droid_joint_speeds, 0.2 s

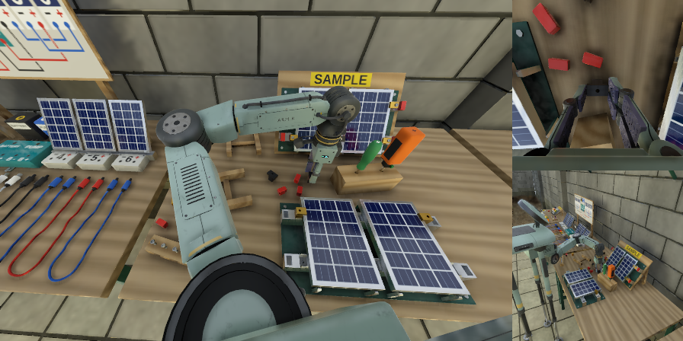R joints -18 100 80 114 -103 -95 13, 566 -281 894, 0 0 -100, 94 -34 0, 35. Torso joints 613. Base. Head -11 49. Camera 233 -15 1340, 65 -13 -75, -20 -98 0

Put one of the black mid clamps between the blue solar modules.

[0.06, 0.11, -0.33, -0.10, -0.22, -0.27, 0.56, 0.79, 0.000, 0.000, 0.000, 0.00, 0.00, 0.00]
